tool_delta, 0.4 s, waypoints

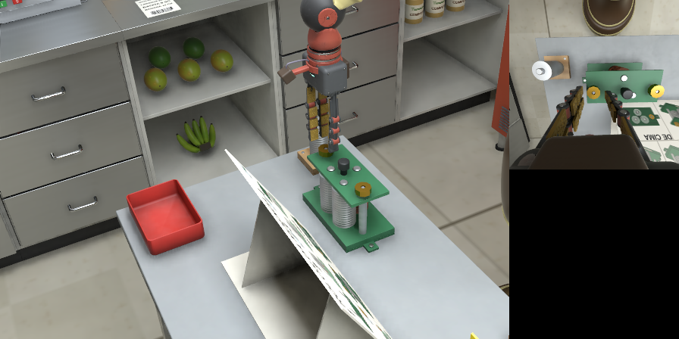R 75 802 1160, -1 100 0, 42 0 -91, 46. Base. Camera 968, -5 60 80, 100 9 0

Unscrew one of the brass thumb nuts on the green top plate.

R501499524500500503474
